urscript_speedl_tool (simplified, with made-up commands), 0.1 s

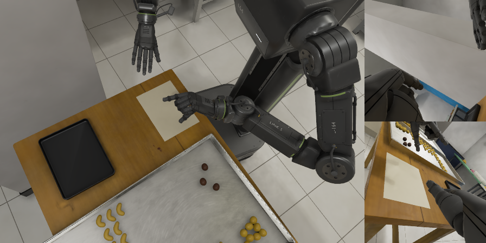R -33 774 585, 0 99 -14, -4 -14 -99, 23, tips 47 87 63, 22 118 84, 4 127 89, -15 122 82, -34 103 72. L 52 717 356, -84 49 -24, 54 79 -29, 61, tips 13 11 103, 13 -89 104, 5 -37 62, -8 -34 56, -18 -33 50. Base. Camera 1610, 10 91 41, 99 -11 0

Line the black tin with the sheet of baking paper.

right: speedl(in_tool([0.000, 0.000, 0.000, 0.00, 0.00, 0.00]), a=5)
right: rq_move(182)
right: set_thumb([0.000, 0.000, 0.000])
right: set_index([0.000, 0.000, 0.000])
right: set_middle([0.000, 0.000, 0.000])
right: set_ring([0.000, 0.000, 0.000])
right: set_little([0.000, 0.000, 0.000])
left: speedl(in_tool([0.044, 0.061, -0.005, -0.24, 0.18, -0.88]), a=5)
left: rq_move(63)
left: set_thumb([0.000, 0.000, 0.000])
left: set_index([0.000, 0.000, 0.000])
left: set_middle([0.000, 0.000, 0.000])
left: set_ring([0.000, 0.000, 0.000])
left: set_little([0.000, 0.000, 0.000])
set_base([0.000, 0.000, 0.00])
